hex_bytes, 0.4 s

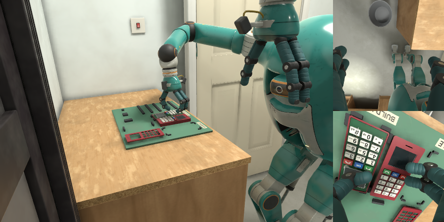R 16 310 865, 7 100 -6, 71 -9 -70, 47, tips 0 -33 130, 12 32 130, -12 31 131. L 198 111 434, 0 100 0, -31 0 95, 126, tips 0 75 145, 12 -74 147, -12 -74 147. Base. Camera 354, -2 33 94, 100 5 0

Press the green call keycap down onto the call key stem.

8027F58618008008009FA800800800800800800800800800800800800800800800000800800800800800800800800800800800800
